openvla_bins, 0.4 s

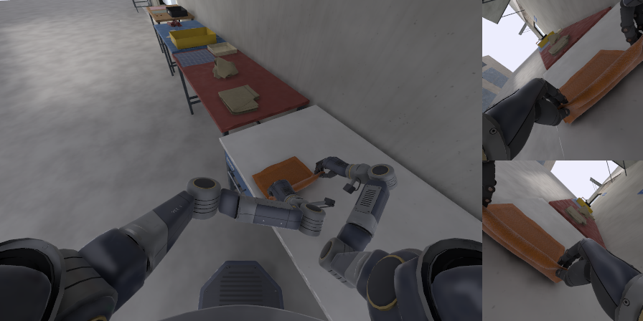R 357 61 736, -14 43 89, -54 -79 29, 2, tips 15 39 124, 22 55 126, 5 56 125, -12 50 122, -27 52 109. L 161 139 674, -7 40 91, 26 89 -37, 2, tips 16 -39 124, 22 -57 127, 3 -57 126, -13 -49 121, -27 -51 109. Base. Head 0 52. Camera 1483, 0 -62 -78

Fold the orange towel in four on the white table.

136 156 136 131 126 129 0 128 128 128 128 128 128 128 128 128 128 128 128 128 128 128 137 155 136 130 127 128 0 128 128 128 128 128 128 128 128 128 128 128 128 128 128 128 128 128 128 128 128
